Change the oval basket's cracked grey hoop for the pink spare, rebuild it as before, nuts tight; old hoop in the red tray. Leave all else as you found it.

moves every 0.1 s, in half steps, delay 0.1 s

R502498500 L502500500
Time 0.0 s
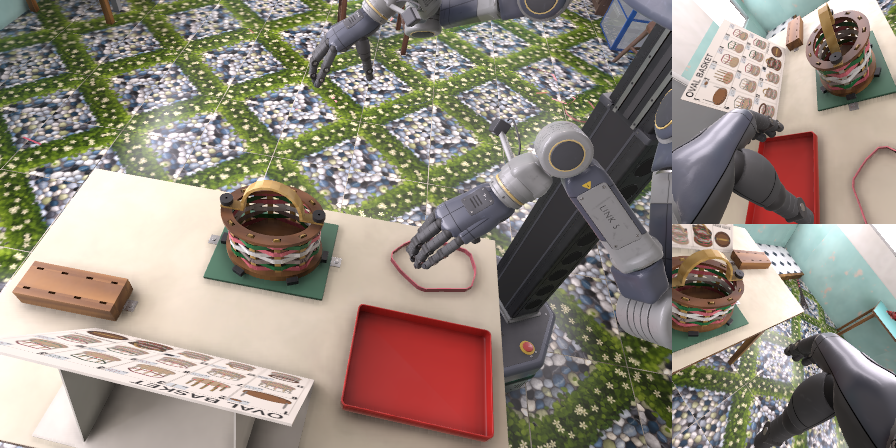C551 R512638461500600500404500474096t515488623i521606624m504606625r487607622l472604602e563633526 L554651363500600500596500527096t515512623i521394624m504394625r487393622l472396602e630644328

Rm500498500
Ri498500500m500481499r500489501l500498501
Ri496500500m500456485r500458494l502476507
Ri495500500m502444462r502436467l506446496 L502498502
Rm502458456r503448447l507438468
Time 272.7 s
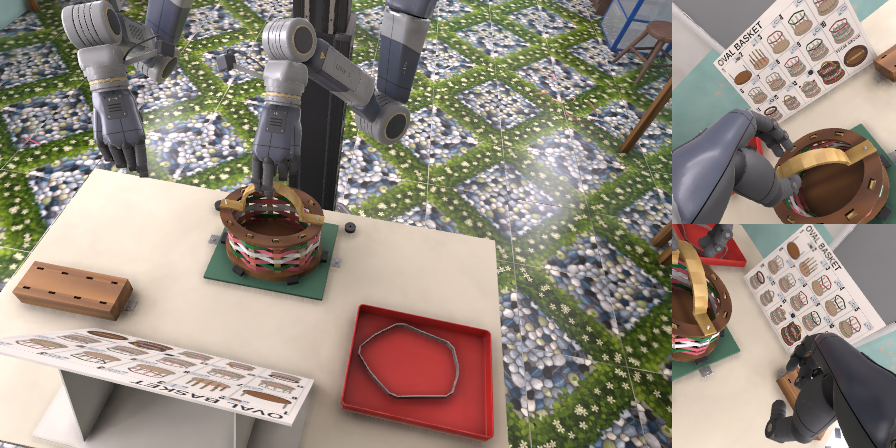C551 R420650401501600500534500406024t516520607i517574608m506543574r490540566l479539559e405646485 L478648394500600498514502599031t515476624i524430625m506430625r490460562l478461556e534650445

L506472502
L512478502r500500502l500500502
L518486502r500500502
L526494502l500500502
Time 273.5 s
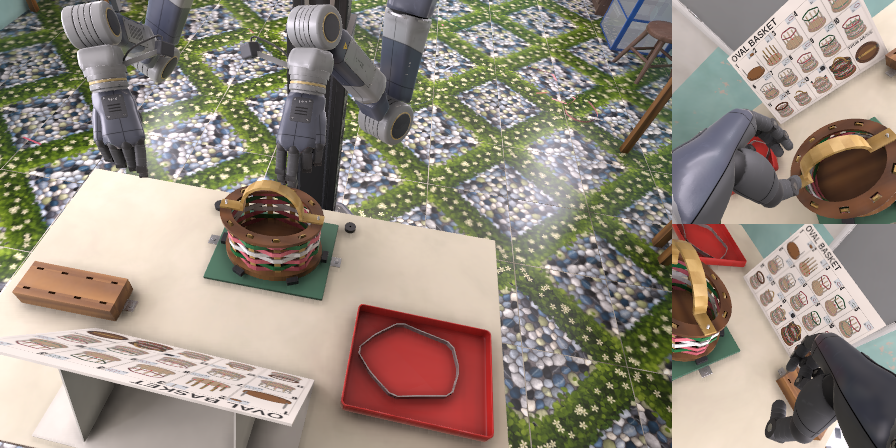C551 R420650401501600500534500406024t516520607i517574608m506543574r490540566l479539559e405646485 L493643394500600498514502599032t515477624i524430625m506430625r490459566l479461560e538652449

L608516508
L606516508
L594514506
L576510506
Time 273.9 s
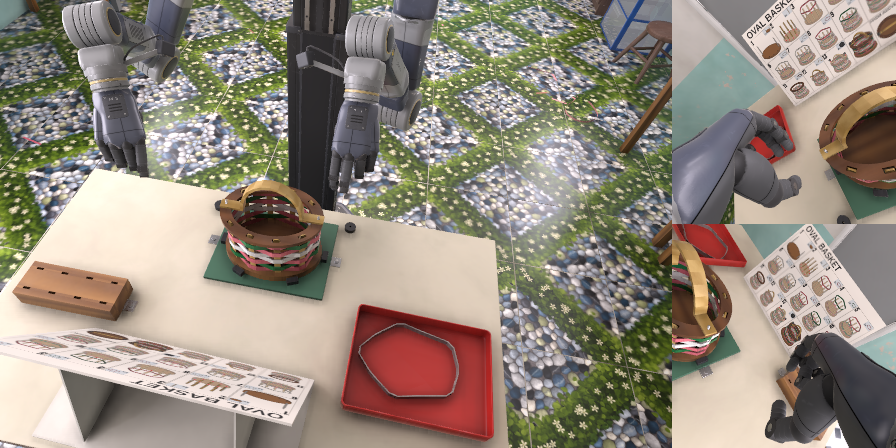C551 R420650401501600500534500406024t516520607i517574608m506543574r490540566l479539559e405646485 L513646395500600498514502599032t515477624i524430625m506430625r490459566l479461560e544654462

L544506504
hold
hold
hold
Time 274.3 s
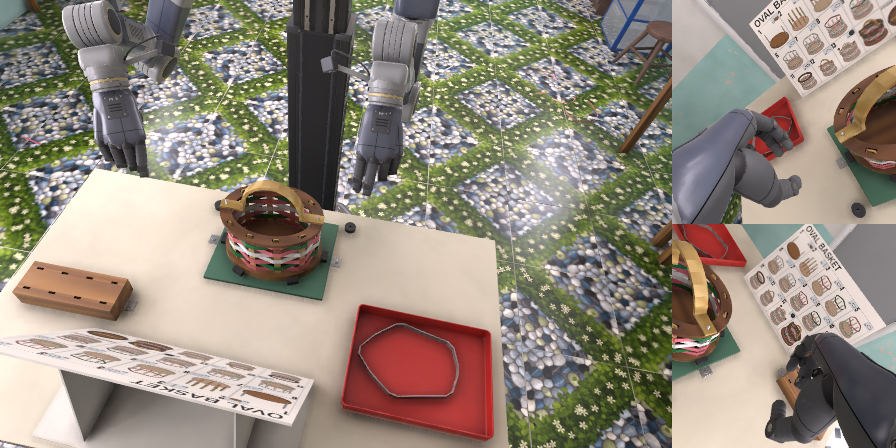C551 R420650401501600500534500406024t516520607i517574608m506543574r490540566l479539559e405646485 L521648396500600498514502599032t515477624i524430625m506430625r490459566l479461560e545655469

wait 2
Rt500500501i499501502
Rt501496508i498507510
Rt502485516i498519516
Rt500474515i499525513
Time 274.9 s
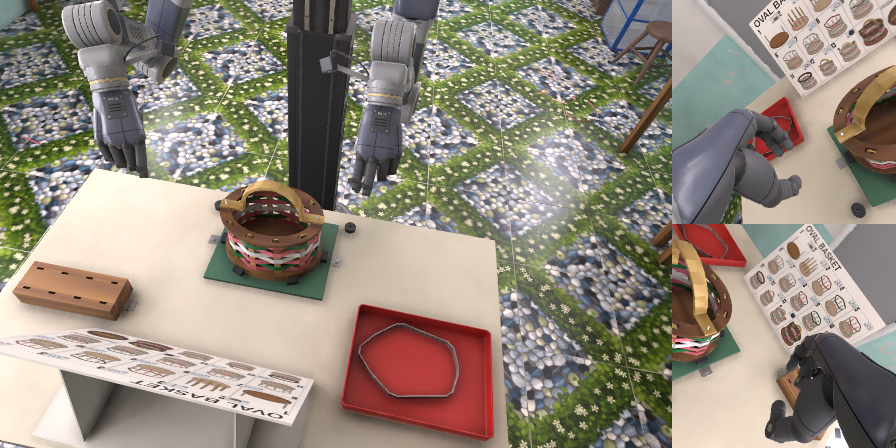C551 R420650401501600500534500406029t517517611i515579615m506543574r490540566l479539559e405646485 L521648396500600498514502599032t515477624i524430625m506430625r490459566l479461560e545655469

Rt499475509i501520506
Rt498484502i501512500
Rt498492499
Ri500502499
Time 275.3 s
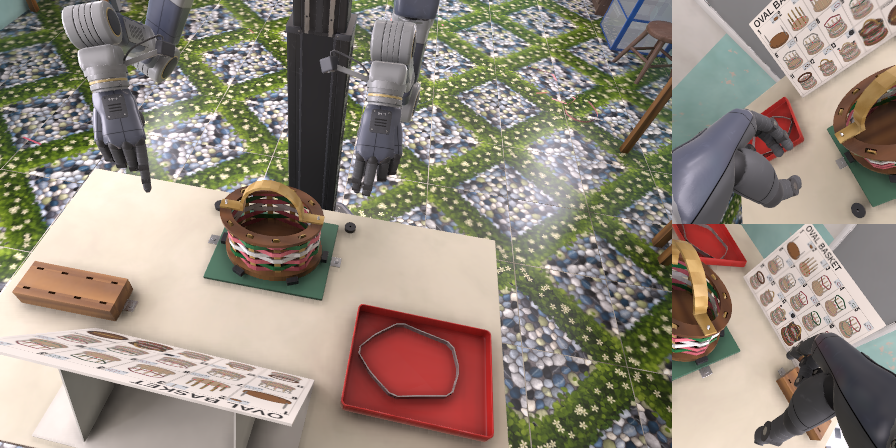C551 R420650401501600500534500406067t516491624i515603624m506543574r490540566l479539559e405646485 L521648396500600498514502599032t515477624i524430625m506430625r490459566l479461560e545655469

hold
Lt500501500i500498501
Lt499509501i498489502m499508496
Lt500521502i496477502m499519479
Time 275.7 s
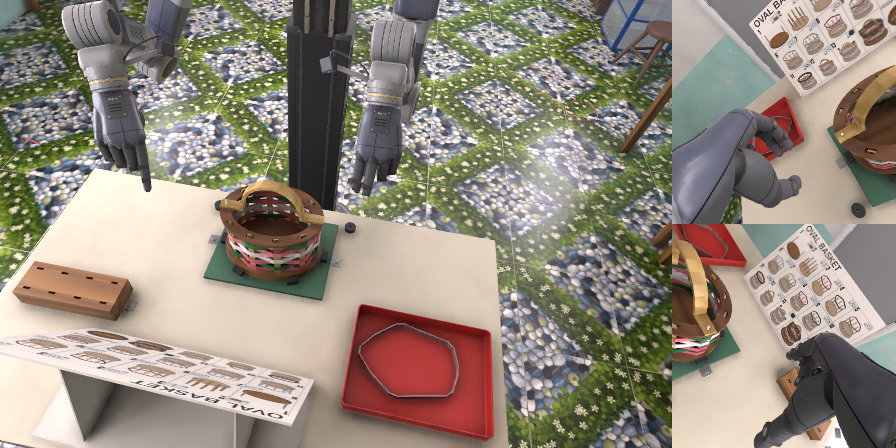C551 R420650401501600500534500406070t515488623i515601625m506543574r490540566l479539559e405646485 L521648396500600498514502599032t515477624i524429625m506430625r490459566l479461560e545655469

Lt500530500i494471499m499526460
Lt500527497i494476496m500517458
Lm501506472
Li497495498m501502491
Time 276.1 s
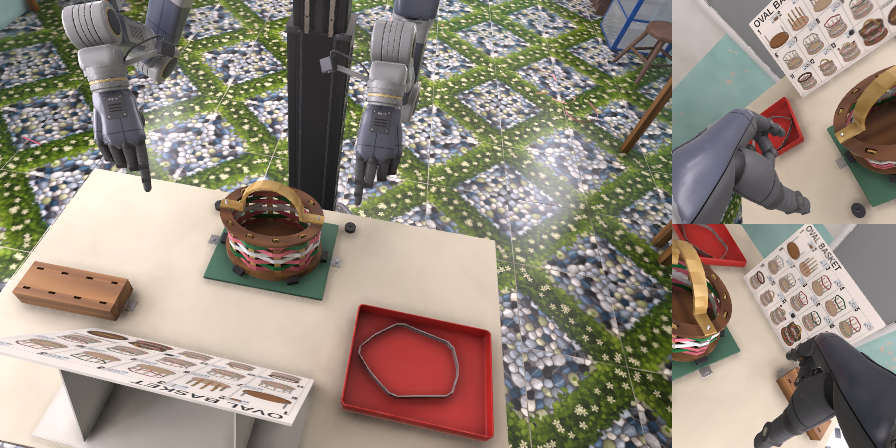C551 R420650401501600500534500406069t515488623i515601625m506543574r490540566l479539559e405646485 L521648396500600498514502599065t515508624i518398625m505456582r490459566l479461560e545655469

Lm501500496
Li499497499
hold
Lm500500499
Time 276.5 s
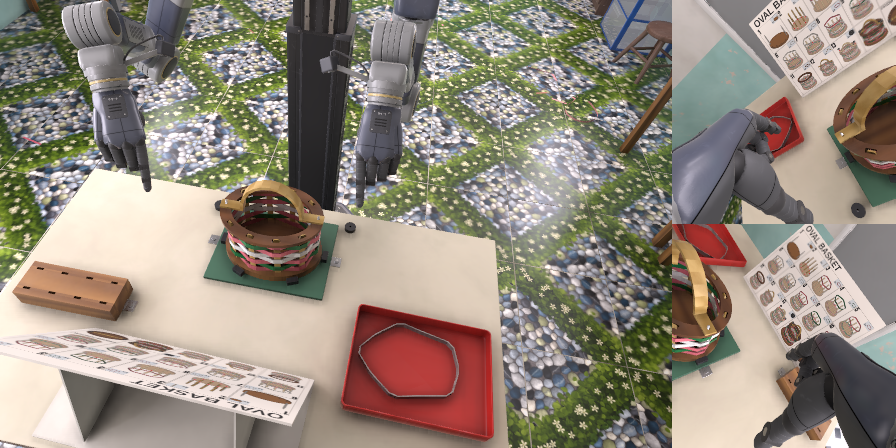C551 R420650401501600500534500406069t515488623i515601625m506543574r490540566l479539559e405646485 L521648396500600498514502599071t515512623i515395624m507456575r490459566l479461560e545655469

R504502504t500503501i500498500 L502502504t501492502i500503501
R520516520500508502500t500511501i500489500 L502524518502506500500t500483502i499511502
R538532536500516502500t500511501 L500546532502514500500t500484501i499511501
R538528538500516500500t500513500e596532536 L502542532500512502500t500488500i500513500
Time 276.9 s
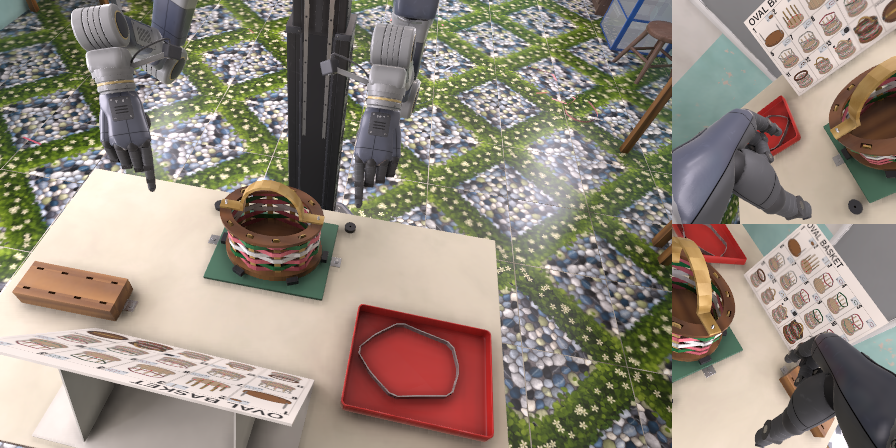C551 R424654404500600500528500404055t515497625i515591626m506543574r490540566l479539559e415650489 L520653399501600500519500598052t515498625i515404626m506456575r490459566l479461560e546654478

R530518528500512500500t500511500i500492499e576518526 L502526520500508502500t500490500i500510500
R520516520500508500500t500512500i500488500e568512516 L500518512500506500500t500487500i500512500
R516510508498506502500t500513500i500487500e500498528 L500518508t500487500i500512500
R518512514498508502500t500511500i500488500e416474554 L500516510500504500500t500489500i500511500
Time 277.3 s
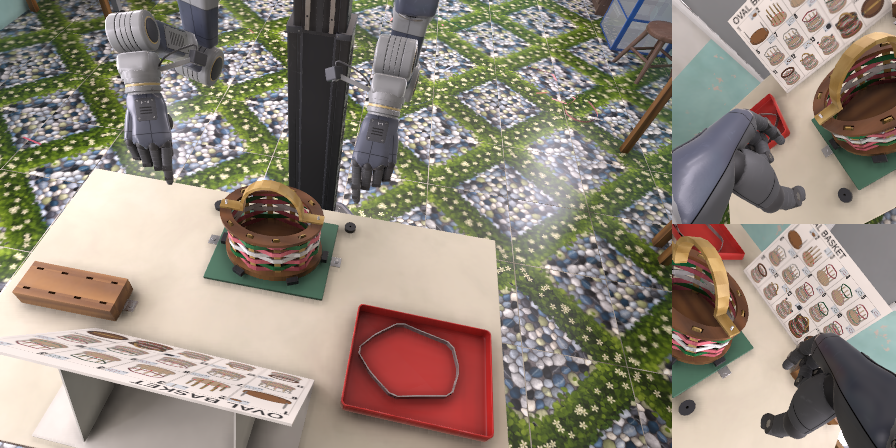C551 R429657408500600499521499402035t515511624i515579625m506543574r490540566l479539559e427653494 L521658402500600499524501597032t515484625i515419625m506456575r490459566l479461560e546652487

R520520526502508500500t500510500i500495500e414466560 L498514512500506500500t500497500i500508500
R526526532502510498500t500508500i500495500e422458554 L498524518500508500500t500498499m500500499l500500499
R536532534500518498500t500500499e410446548 L500542522500512500500i500503500l501500500
R542538538500522498500t500499500i500499500e416444538 L500556526502516500500i500503500
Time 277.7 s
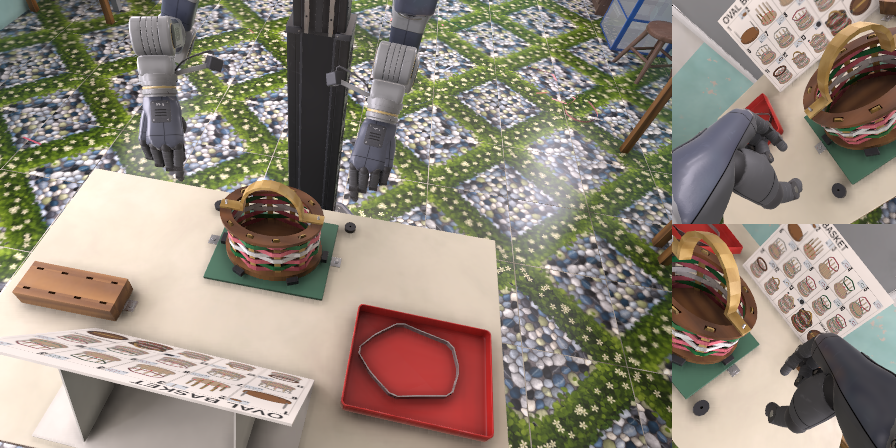C551 R434663414499600500511500401022t515521624i515572625m506543574r490540566l479539559e407643507 L520664405500600500530500595023t515479624i515426626m506456574r490459566l479461559e547649495

R544550538500520498500t500501500i500498500e434450524 L500566526500512500500t500500501i500502500m500500501
R544562538500516500500t500509499i500492498m500500499r500500499l500501499e444456508 L500578524t500499500i500503499m500500501
R536566532500510500500t500504500i500499500m500500501r500499500l500501500e450462494 L500576520t501494500i501507499m500500499r500500499l500500499
R524560522t500505499i500495499m500500499r500500499e456470482 L500566512t500499500i500501500m499500500r500501500l499500500
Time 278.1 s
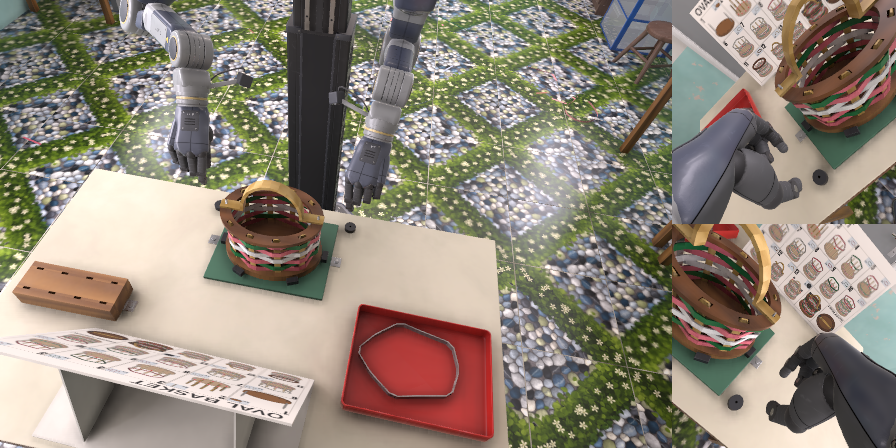C551 R443675422499600500500500400016t515525624i516567624m506543573r490540565l478539559e394634509 L520680410500600500535500594019t515478624i515430625m507457574r490459566l479461559e548643508

R514554512500502498500t500498501i500503501m500500501r500500501l501500501e466478478 L500560506t500496500i500503500m500500499
R510548508e474484476 L500560504t499501500i499497500m500500501r500500501l500500501
R506550504e474484470 L502540502t500501500
R502554504i499501500e464478450 L502516502
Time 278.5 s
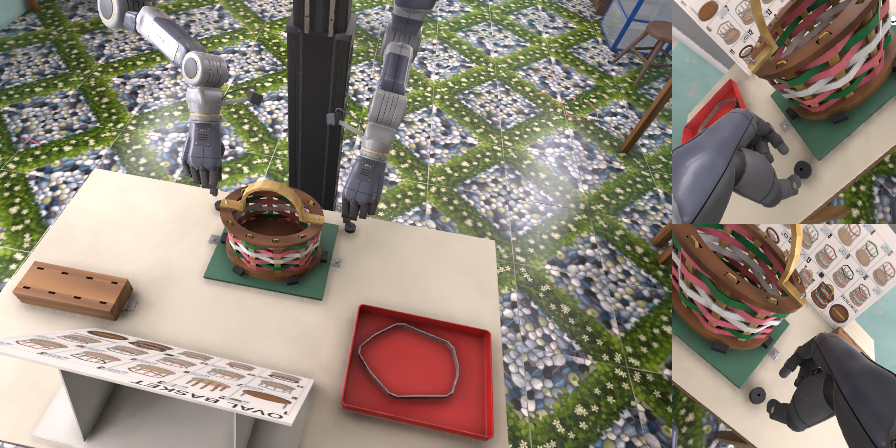C551 R445687423500600500499500400019t515523625i516570625m506543574r490540566l479539560e387630504 L520691411500600500535500594018t515476624i515430625m506457574r490460566l479461560e549641510

R502536502e468480452
R500512500e486490476
R500500500
hold
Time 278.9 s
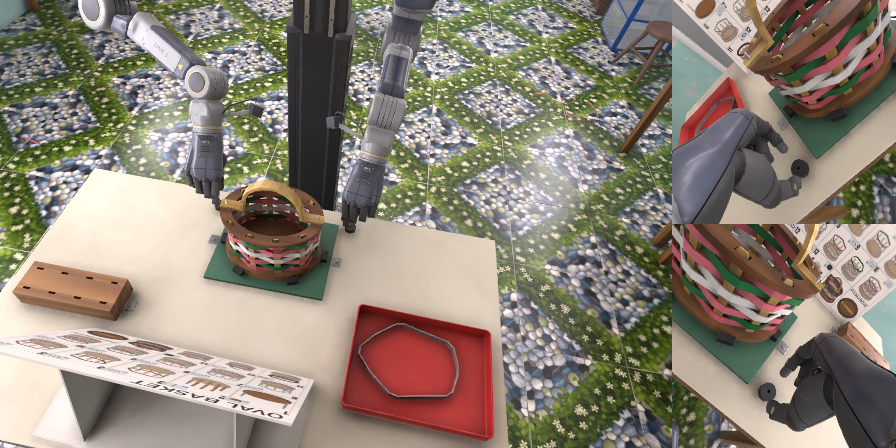C551 R445692423500600500499500400019t515523625i515571625m506543574r490540566l479539560e383627497 L520692411500600500535500594019t515477624i515429625m506457574r490460566l479461560e549641510

R502496502
R502470502e482482478
R500434500e472470468
R500418500e478474478
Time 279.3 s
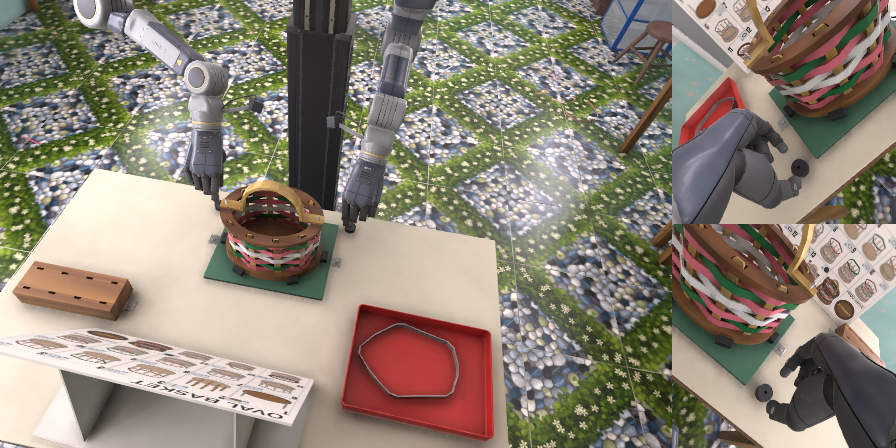C551 R445685423500600499499499400019t515523625i515571625m506543574r490540566l479539560e380623494 L520692411500600500535500594019t515477624i515429625m506457574r490460566l479461560e549641510

R500416500t500501500i500499500
R488414492500498500500
R474412478500494502500
R456424462502482502500
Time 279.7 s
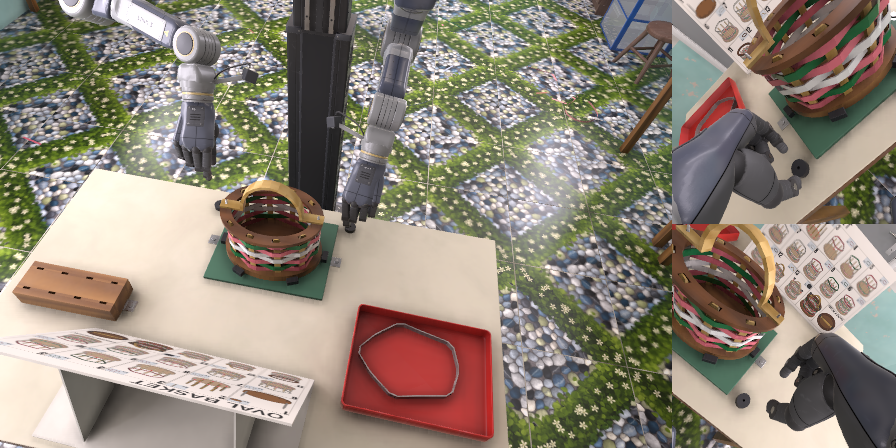C551 R443669422500600499500499400018t515523625i515570625m506543574r490540566l479539560e377620492 L520692411500600500535500594019t515477624i515429625m506457574r490460566l479461560e549641510

R442440448502472500500
R432452438500468498500
R430456436500470498500
R436460442500474500500
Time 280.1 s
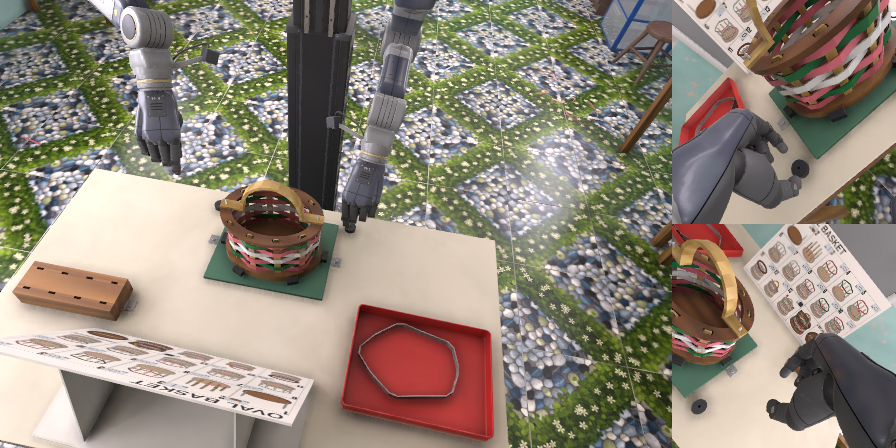C551 R427655408500600501523501403018t515524625i515570625m506543574r490540566l479539560e366594489 L520692411500600500535500594019t515477624i515429625m506457574r490460566l479461560e549641510

R448464452498478500500
R468478470498486498500
Re498480500
R500498502
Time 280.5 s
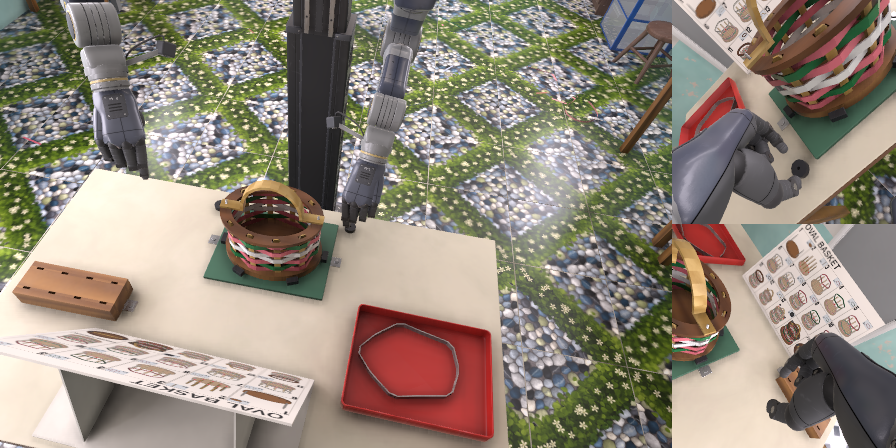C551 R420650401500600500533500406018t515524625i515570625m506543574r490540566l479539560e365582487 L520692411500600500535500594019t515477624i515429625m506457574r490460566l479461560e549641510

hold
hold
Re502534510
Re508572518
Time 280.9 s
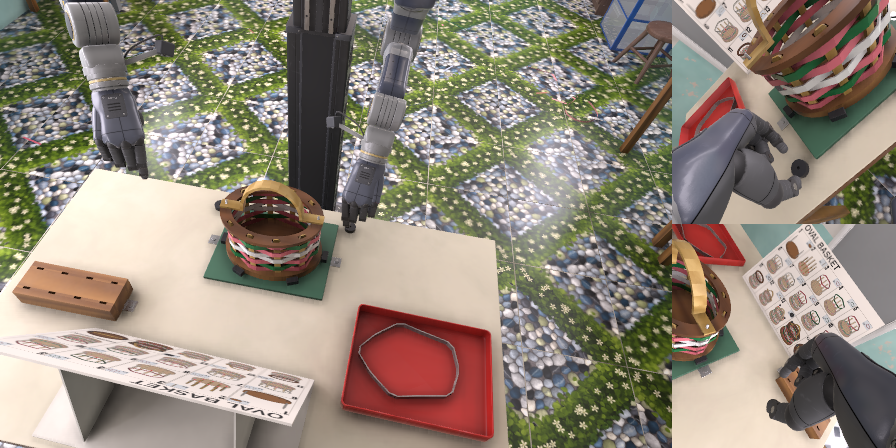C551 R420650401500600500533500406018t515524625i515570625m506543574r490540566l479539560e365585488 L520692411500600500535500594019t515477624i515429625m506457574r490460566l479461560e549641510

Re514588520
Re520590518
Re528594512
Re534592508
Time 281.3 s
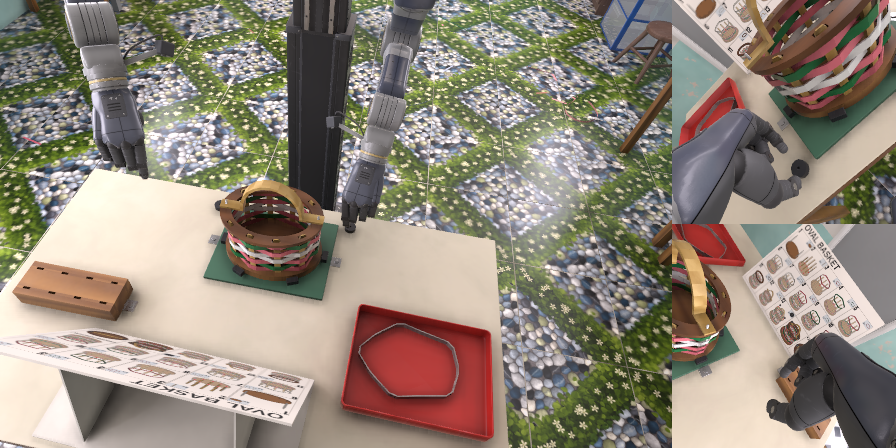C551 R419650401500600500533500406018t515524625i515570625m506543574r490540566l479539560e370604492 L520692411500600500535500594019t515477624i515429625m506457574r490460566l479461560e549641510

Re540588504
Re546584500
Re550580496
Re554574492
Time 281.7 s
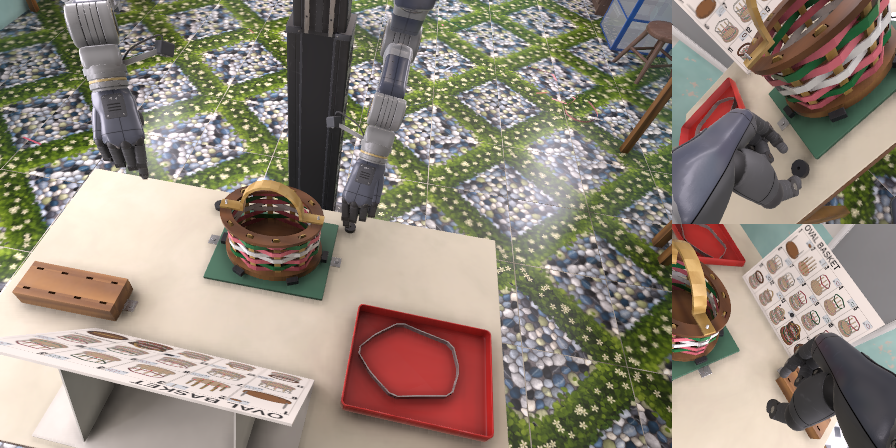C551 R419650401501600500533500406018t515524625i515570625m506543574r490540566l479539560e376619493 L520692411500600500535500594019t515477624i515429625m506457574r490460566l479461560e549641510

Re558570488
Re562564484
Re564558482
Re564552478
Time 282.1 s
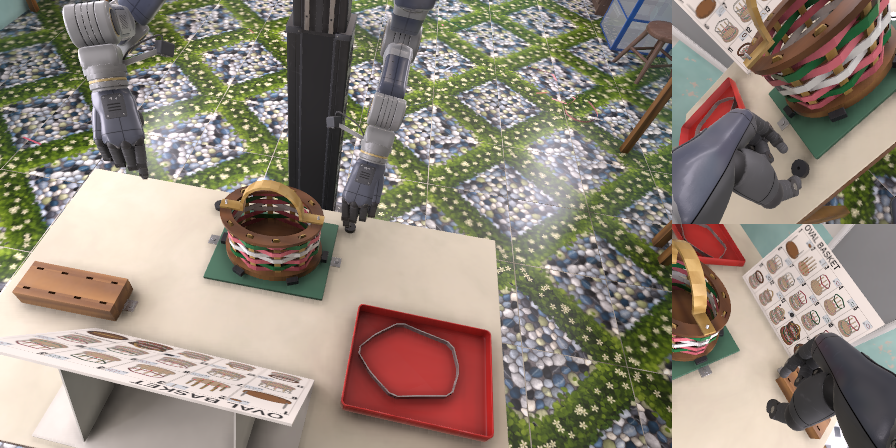C551 R419650401501600500533500406018t515524625i515570625m506543574r490540566l479539560e393637490 L520692411500600500535500594019t515477624i515429625m506457574r490460566l479461560e549641510

Re562546476
Re560538476
Re554530478
hold
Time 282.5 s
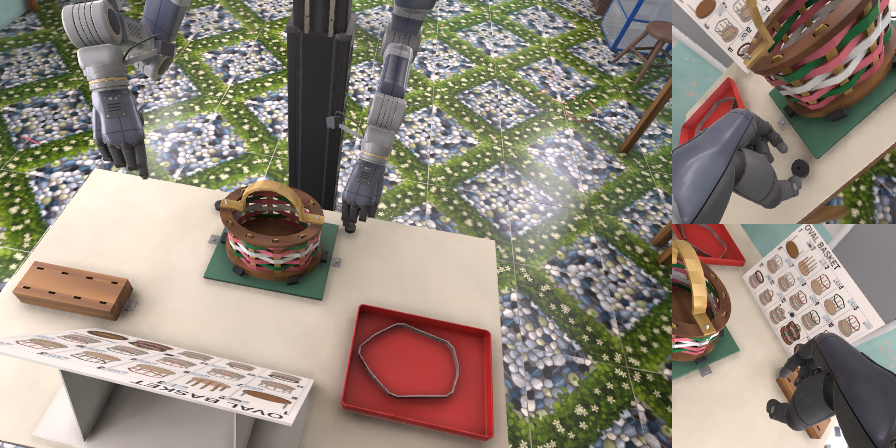C551 R420650401501600500533500406018t515524625i515570625m506543574r490540566l479539560e406646485 L520692411500600500535500594019t515477624i515429625m506457574r490460566l479461560e549641510

hold
hold
hold
Re518508492
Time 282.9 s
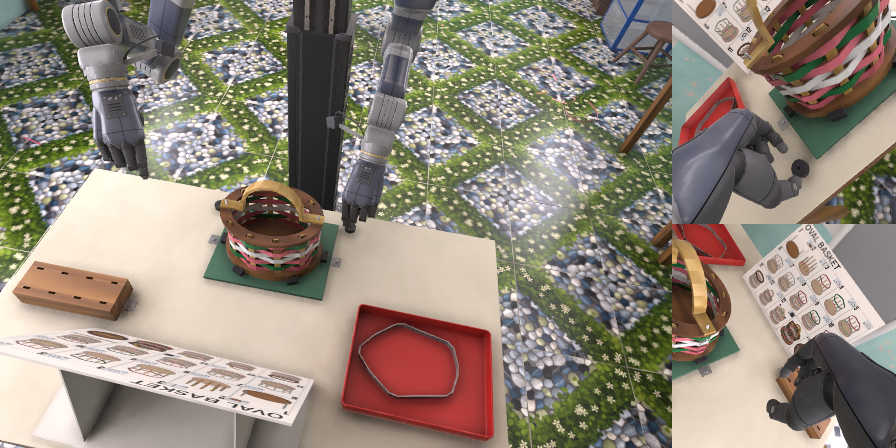C551 R420650401500600500533500406018t515524625i515570625m506543574r490540566l479539560e406647484 L520692411500600500535500594019t515477624i515429625m506457574r490460566l479461560e549641510

Re538516484
Re544518482
Re540514482
Re536512482
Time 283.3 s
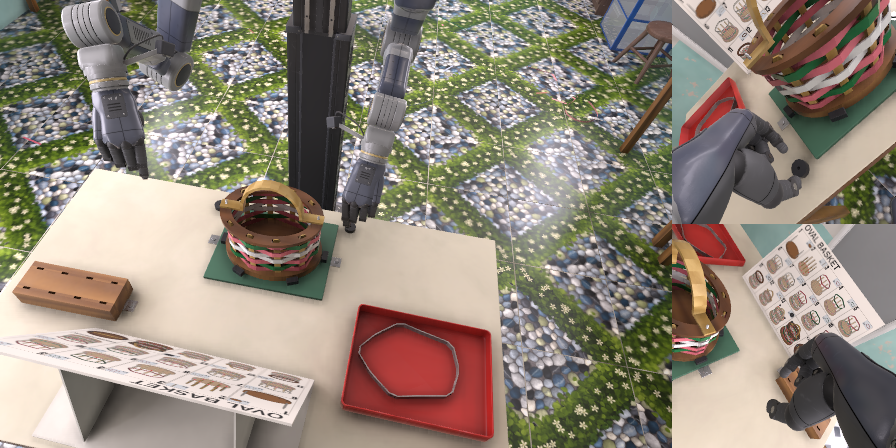C551 R420650401500600500533500406018t515524625i515570625m506543574r490540566l479539560e415650481 L520692411500600500535500594019t515477624i515429625m506457574r490460566l479461560e549641510

Re534510482
Re532508484
Re530506486
Re528504486
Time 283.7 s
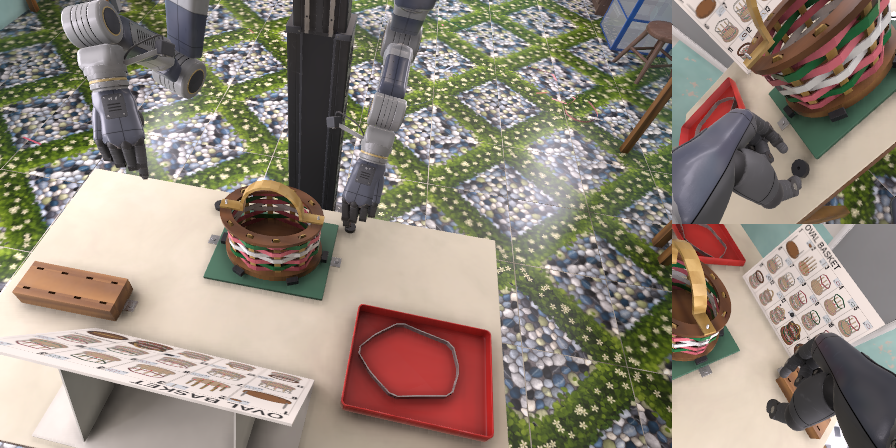C551 R420650401500600500533500406018t515524625i515570625m506543574r490540566l479539560e420652478 L520692411500600500535500594019t515477624i515429625m506457574r490460566l479461560e549641510

R510506510500504502500t500499500i500501500
R530522526500510500500
R546536542500518500500
R558546554500522500500
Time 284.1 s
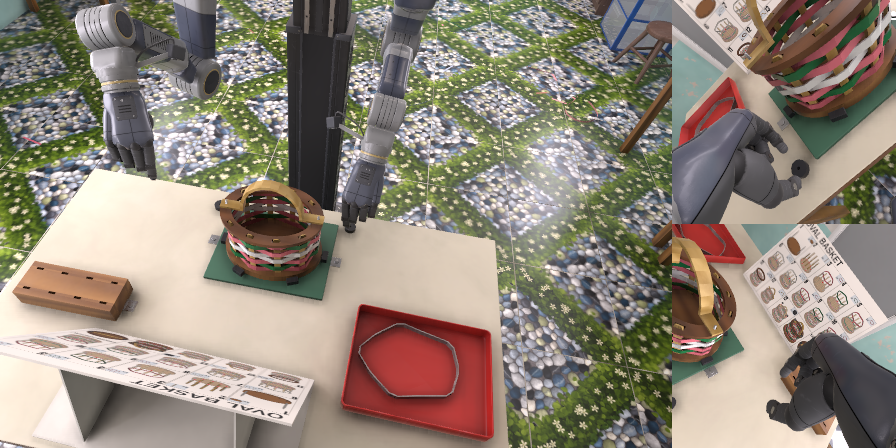C551 R425655406500600500526500403019t515523625i515571625m506543574r490540566l479539560e434654484 L520692411500600500535500594019t515477624i515429625m506457574r490460566l479461560e549641510

R562550556500526500500
R560550554500528502500e618472610
R556554550500528502500e606454612
R548564544500524500500e576446610
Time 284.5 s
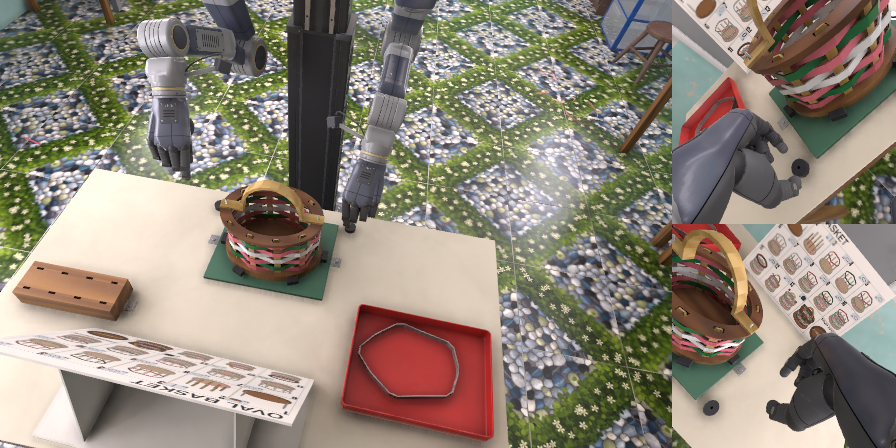C551 R438666417500600500506500400019t515523625i515571625m506543574r490540566l479539560e459649507 L520692411500600500535500594019t515477624i515429625m506457574r490460566l479461560e549641510

R540568536500516500500e534452596
R526564528e508464568
R516558518
R508552508
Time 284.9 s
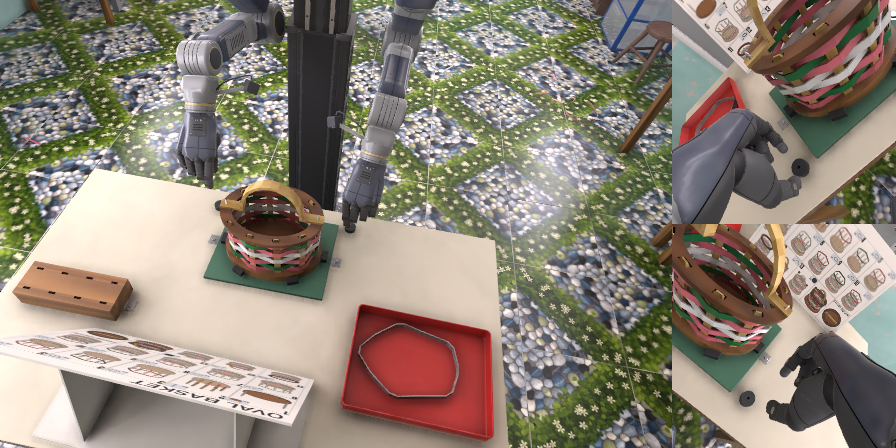C551 R444678423500600500499500400020t515523625i515571625m506543574r490540566l479539560e464642520 L520692411500600500535500594019t515477624i515429625m506457574r490460566l479461560e549641510

R506548504
R504552502
R502548502
R500526502
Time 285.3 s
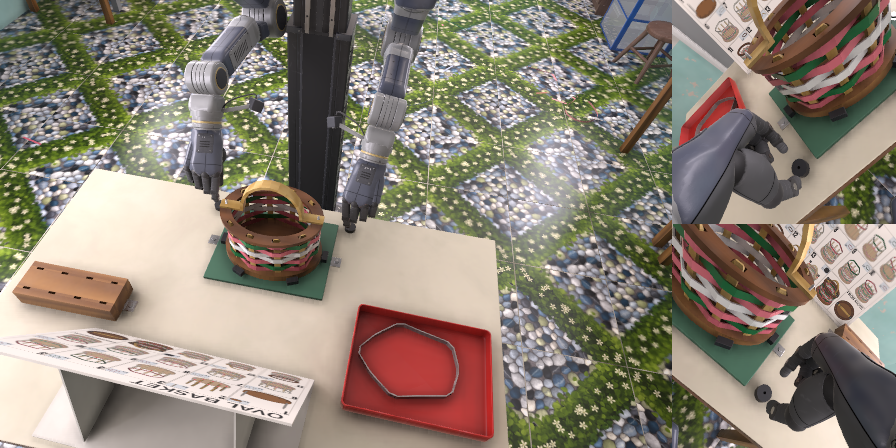C551 R445691424500600500499500400020t515523625i515571625m506543574r490540566l479539560e465639524 L520692411500600500535500594019t515477624i515429625m506457574r490460566l479461560e549641510

hold
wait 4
R498498500
hold
hold
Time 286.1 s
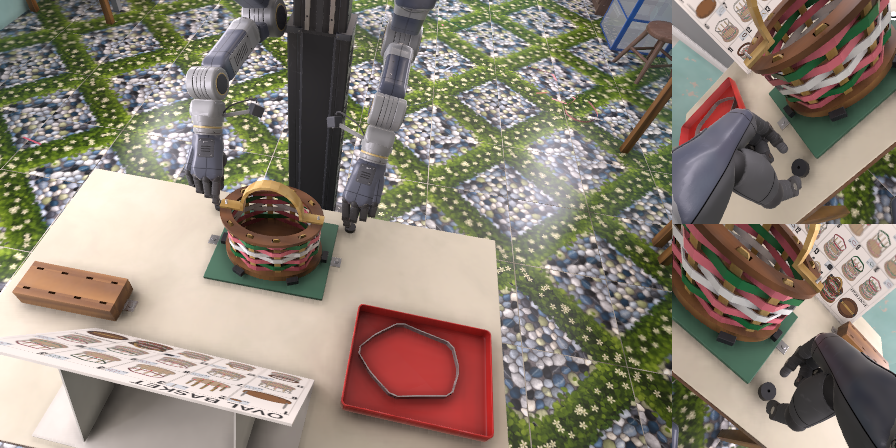C551 R445692424500600500499500400020t515523625i515571625m506543574r490540566l479539560e465639524 L520692411500600500535500594019t515477624i515429625m506457574r490460566l479461560e549641510

R500522498t500501500i500498500 L500522500t500499500i500501500
R500544496 L502542498t500497500i500502500r500500499l500500499
R500544498 L502542498t500492499i501507499m500500498r500500498l500500498
R500532500 L500532500500502500500t500498500i500501500m499500500r499500500l500500499
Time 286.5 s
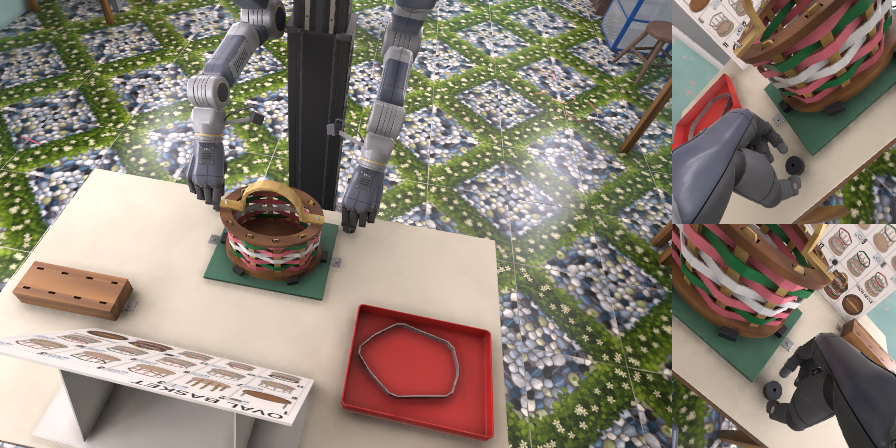C551 R445698423500600500499500400018t515523625i515570625m506543574r490540566l479539560e464640523 L520698411500600500535500594015t515474624i515431625m506457574r490460565l479461559e549642509

R500518502 L500518502t501494499i501505499m500500499r500500499
L500506502500500500500t500504501i500497501m500500501r500500501l500500501
hold
Rt500505500i500496500 Lt500501500i500499500
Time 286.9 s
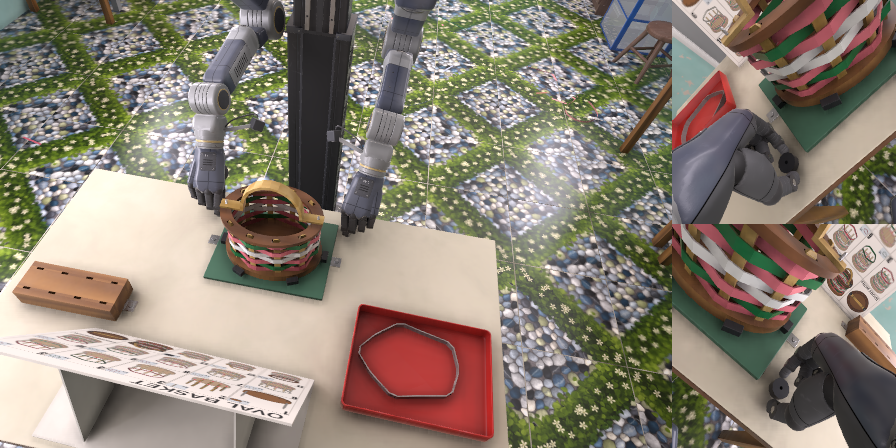C551 R445701423500600500499500400018t515524625i515569625m506543574r490540566l479539560e463640523 L520701411500600500535500594014t515474624i516432625m506457574r490460566l478461559e549642509

Rt500506500i500495500 Lt500493499i500506499m500500499r500500499l501500499
Lt501486497i501512497m500500497r500500497l501500497
Rt500504499i500497499 Lt501486496i501512497
Rt501510498i501492498m500500498r500500498l500500498 L500498500t501488497i501512497m500500497r500500497l501500497
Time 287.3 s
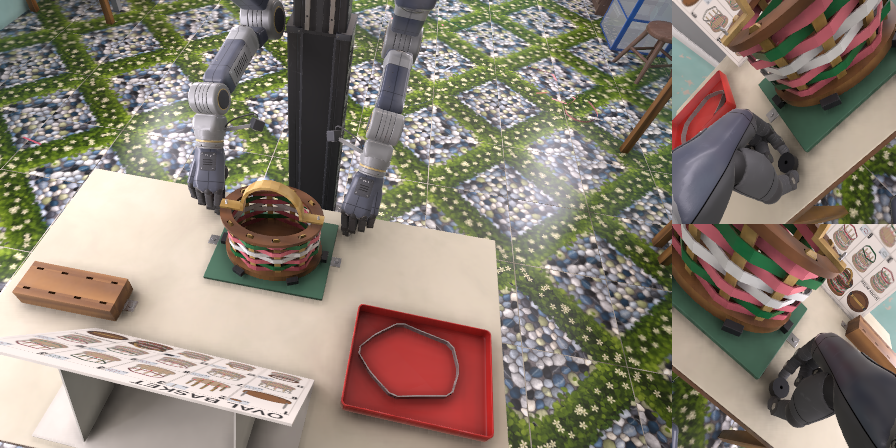C551 R445701423500600500499500400012t515528625i515566625m506543574r490540566l479539560e463640523 L520701411500600500535500594008t515469624i516435625m506457571r490460563l479461557e549642509

Rt501515496i502487496m500500497r500500497 Lm500500497r500500497l501500498
R500496500t501515496i502486496m500500497l500500497 L500494500m500500497l500500498
R500476500m500500497r500500497 L500476500m500500497r500500497l500500498
R500452500m500500497r500500497l501500498 L500452500m500500497l500500498
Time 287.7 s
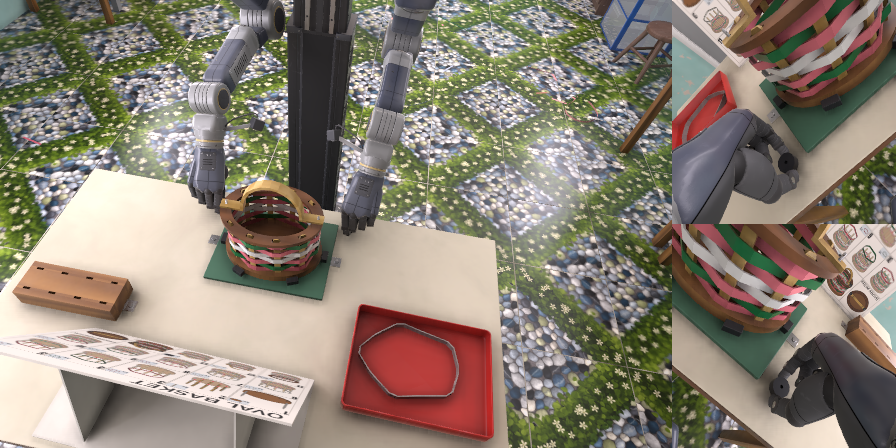C551 R445699423500600500499500400009t516530624i516564625m506543571r490540563l479539557e464640523 L520699411500600500535500594008t515469624i515435625m506457568r491460560l479461555e549642509

R500426502m500500497r500500497l501501498 L500428500m500500497r500499497l500499498e492500502
R500408502m500500497r500500497l501501498 L500410502
R500400500m500500497r500500497l500500498e502506488 L500402502m500500497l500499498
R500400498m500500497l500500498e494516478 L498402498m500499498r499499498
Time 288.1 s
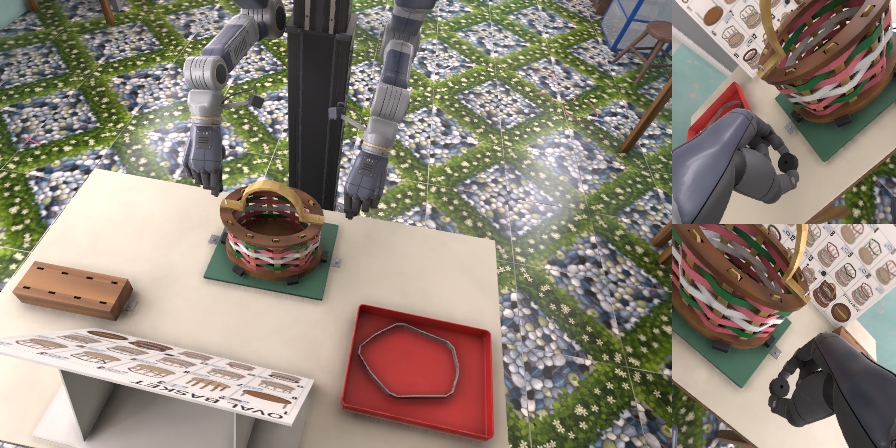C551 R445680423500600500499500400009t516530624i516564625m506544567r490540560l479540554e464640522 L520680411500600500535500594008t515469624i515435625m507457565r491459558l479460552e548642509

R506404486m500500497r500501497l500500498 L492404490
R512412470 L480412478
R520436450500500498500m500501498l500501498 L462434460m500499499r500498499l500499500
R526462436 L450458444
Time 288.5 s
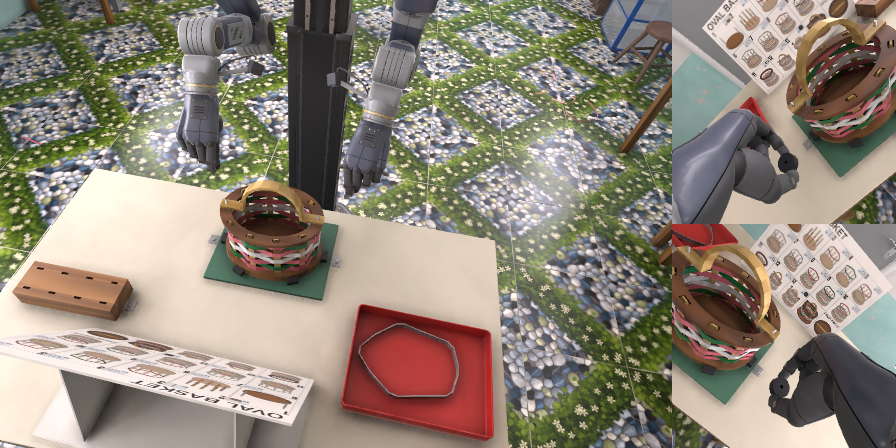C551 R448662417500600499499499400009t516530624i516564625m506544564r491541557l479540552e454649509 L516662406500600500535500594009t515469624i515435625m507455563r490458556l478459551e547650492

R526482432r499501499 L444480440
R526494436 L446494442
R528500440500500500500 L450500448
R526502446m500501499r500502499l500501500 L458502458
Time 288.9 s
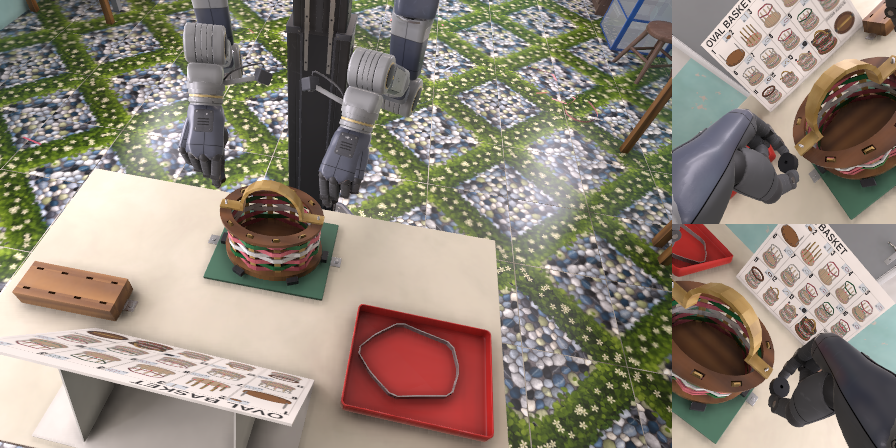C551 R453660402500600500498500400009t516530624i516564625m506545563r490542556l479541551e438654489 L504660393500600501535499594009t515469624i515435625m507455562r490457556l478459551e546654470

R516500468 L474500476
R506498490
L500498502
hold
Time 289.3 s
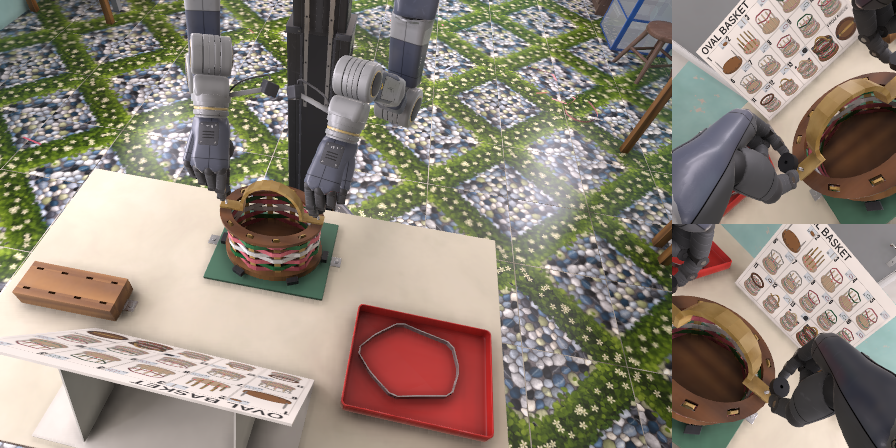C551 R455660398500600500498500400010t516530624i516564625m506545562r490543556l478542551e434654483 L501660389500600501535499594009t515469624i515435625m507455562r490457556l478459551e545654465

L502500502
hold
R500508500 L500508502
R502520502 L502520504
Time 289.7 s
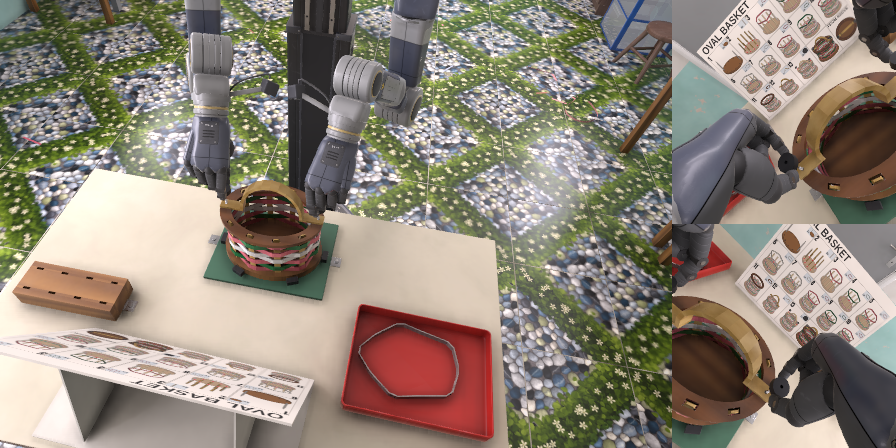C551 R455661398500600500498500400010t516530624i516564625m506545562r490543556l478542551e435654484 L501661389500600500535500594009t515469624i515435625m507455562r490457556l478459551e545654466

R502522504 L502522504t500489497
hold
R500504502 L500504502
R500508500 L500508502
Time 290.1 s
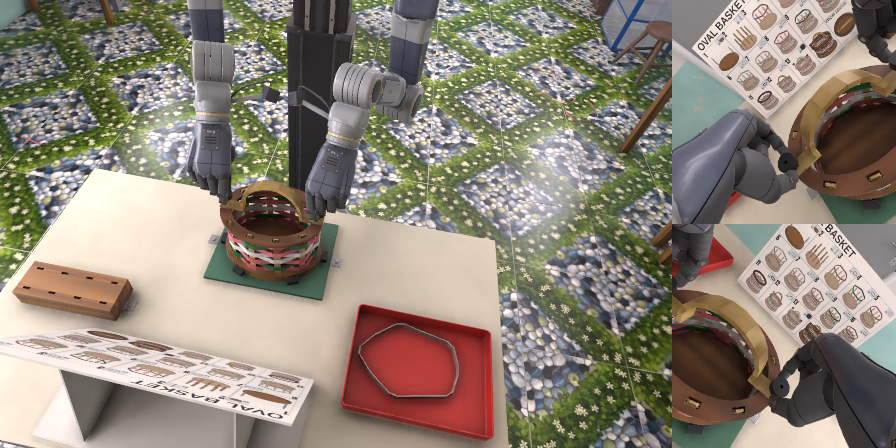C551 R456664398500600500499500400010t516530624i516564625m506545562r490543556l478542551e437654487 L501664390500600500535500594009t514469624i515435625m507455562r490457556l478459551e546654469

R500512502 L500512502
R500512502 L500512502
R500508502500514500500 L500508502500514500500
R500504502500540500500 L502502502500540500500
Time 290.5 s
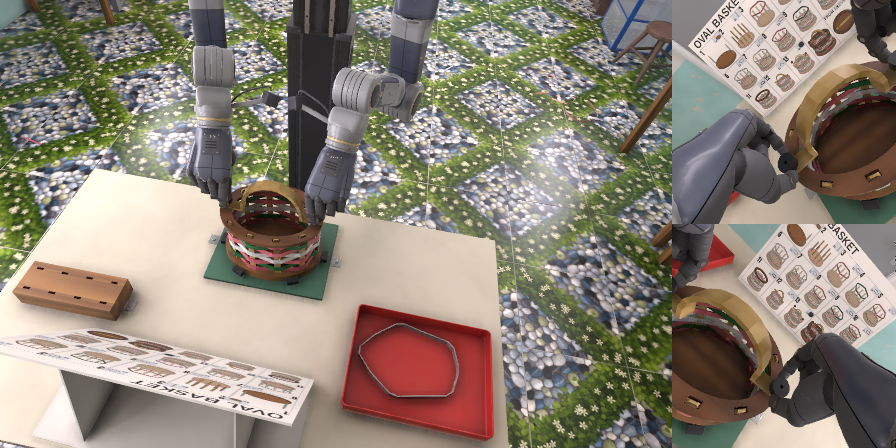C551 R456666398500600500494500400010t515530624i516564625m506545562r490543556l478542551e438654488 L501666390500600500539499592009t515469624i515435625m507455562r490457556l478459551e546654471

R500500502500566500500 L502500500500566500500
R500500502500584500500 L502500502500584500500
R500500502500586500500 L500500502500586502500
R500500502500574500500 L500500500500574502500
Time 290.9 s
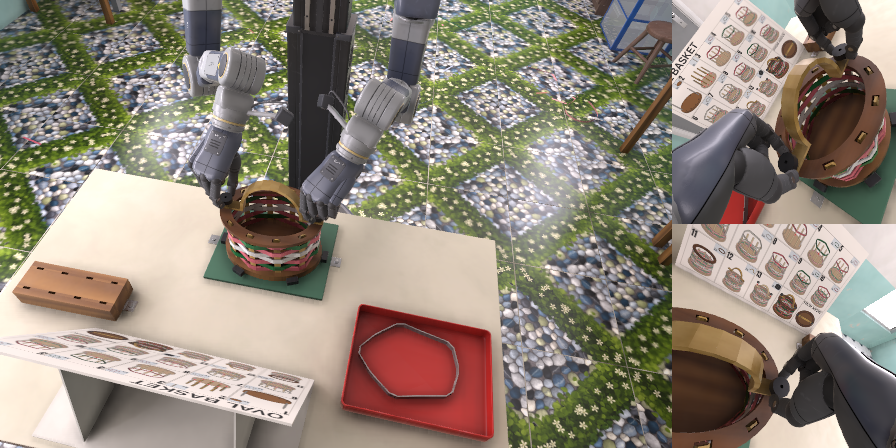C551 R456666398500600500442500418010t515530624i516564625m506545562r490543556l478542551e432654477 L501666390500600500582500557009t515469624i515435625m507455562r490457556l478459551e545654464

R500498502500550500500 L500500502500550500500
R500498502500524500500 L500500502500522500500
L500498502500506500500
hold
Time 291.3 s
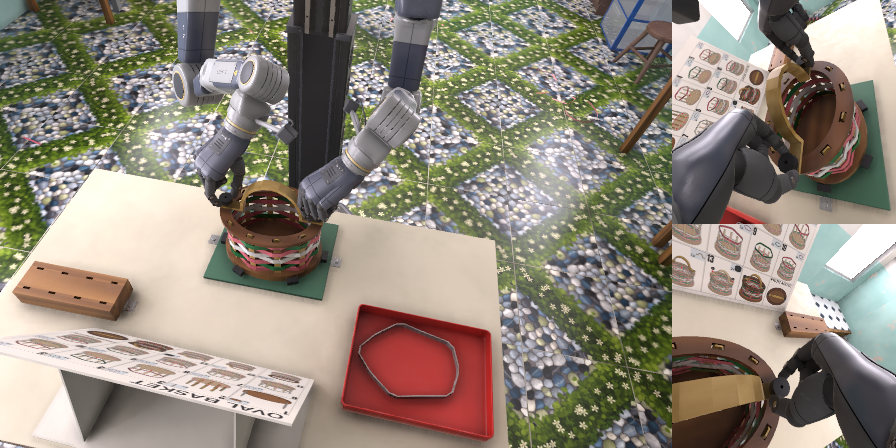C551 R456666398500600500425500434010t515530624i516564625m506545562r490543556l478542551e432652469 L501666390500600500593500537009t515469624i515435625m507455562r490457556l478459551e545654459

L500500502
hold
hold
R498500504 L498500502
